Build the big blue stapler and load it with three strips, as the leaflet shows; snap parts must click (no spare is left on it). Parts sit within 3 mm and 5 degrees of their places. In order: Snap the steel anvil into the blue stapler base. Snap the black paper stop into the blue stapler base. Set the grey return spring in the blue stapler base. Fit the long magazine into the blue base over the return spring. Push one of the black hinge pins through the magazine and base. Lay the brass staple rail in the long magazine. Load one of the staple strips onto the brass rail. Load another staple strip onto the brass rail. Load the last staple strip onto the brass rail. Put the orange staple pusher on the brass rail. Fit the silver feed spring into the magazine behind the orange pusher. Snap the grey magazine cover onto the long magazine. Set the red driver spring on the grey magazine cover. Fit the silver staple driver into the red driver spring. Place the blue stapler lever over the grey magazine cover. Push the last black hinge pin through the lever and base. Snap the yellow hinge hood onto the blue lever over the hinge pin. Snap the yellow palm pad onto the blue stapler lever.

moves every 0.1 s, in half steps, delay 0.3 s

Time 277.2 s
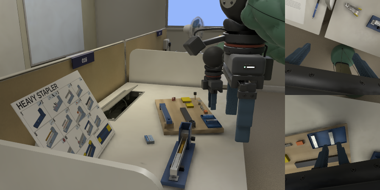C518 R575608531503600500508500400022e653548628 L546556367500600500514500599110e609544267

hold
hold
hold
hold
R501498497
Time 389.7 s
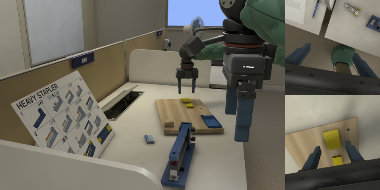C518 R558613608501600498600499507062e681563635 L546556367500600500514500599110e609544267

R499496498
R499494496
hold
hold
hold
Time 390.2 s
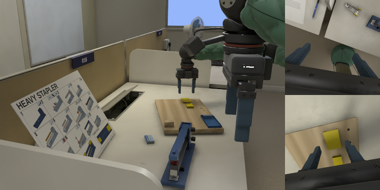C518 R558613608501600499600499507062e681563635 L546555367500600500514500599110e609544267

R503516497
R504534499
R504538499501502502500
R504534499
R501526497
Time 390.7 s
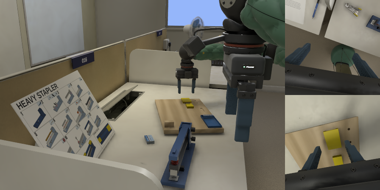C518 R558614607501600499600499507062e681563635 L546555367500600500514500599110e609544267

R502518499
R502510499
R502506499
R501500497
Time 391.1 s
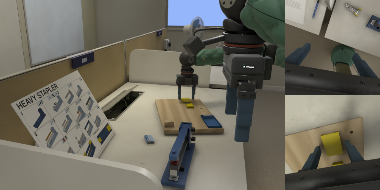C518 R558623607500600499600500506062e682565635 L546555367500600500514500599110e609544267

hold
R501496497500500500460
R502496499500500500460
R502496499500500500460
